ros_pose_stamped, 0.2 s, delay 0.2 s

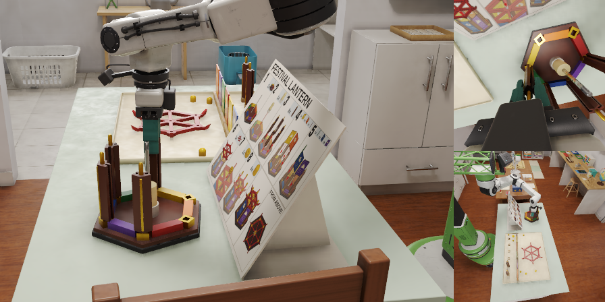R 749 55 128, 1 0 -100, 14 99 0, 22. Base. Camera 767 1096 557, -15 -91 -39, -99 15 2
pose: {position: {x: 0.7485, y: 0.0555, z: 0.1281}, orientation: {x: 0.068, y: 0.998, z: 0.001, w: 0.004}}
gripper: {position: 0.0224}
base: {forward: 0.0000, left: 0.0000, turn_left: 0.000}

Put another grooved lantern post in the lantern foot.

pose: {position: {x: 0.7486, y: 0.0559, z: 0.1269}, orientation: {x: 0.068, y: 0.998, z: 0.001, w: 0.005}}
gripper: {position: 0.0394}
base: {forward: 0.0000, left: 0.0001, turn_left: 0.000}
